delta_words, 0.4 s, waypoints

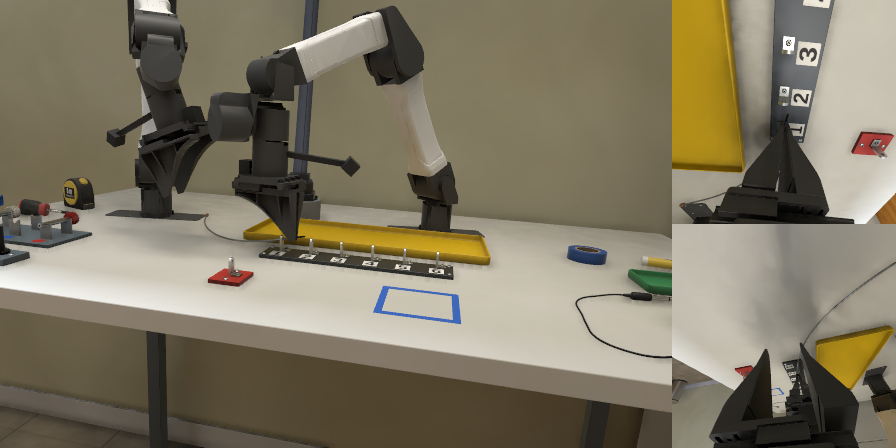R -271 118 796, 34 94 -7, 25 -1 97, 40. L -60 174 747, 0 100 0, -33 0 -94, 3. Camera 210, 1 20 98, 100 -5 0

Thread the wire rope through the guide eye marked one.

R right 0 tipaway 0 L left 2 down 1 tipaway 0 open 21
